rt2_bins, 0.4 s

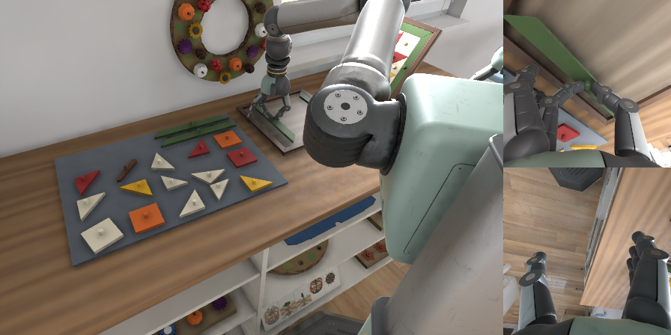R 424 -139 247, -1 -1 -100, 47 88 -1, 126, tips 0 -75 145, 23 74 147, 0 74 147, -23 74 147. L 529 409 51, 0 -2 -100, -1 -100 2, 7, tips 0 13 145, 23 -77 145, 0 -11 146, -23 -77 145. Base. Camera -397 280 646, 73 16 -67, 24 -97 3

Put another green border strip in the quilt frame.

0 128 128 128 128 128 128 0 128 128 128 128 128 128 128 128 128 128 128 128 127 130 128 128 128 128 255 128 128 128 128 128 128 128 128 128 128 128 128 128 128 128
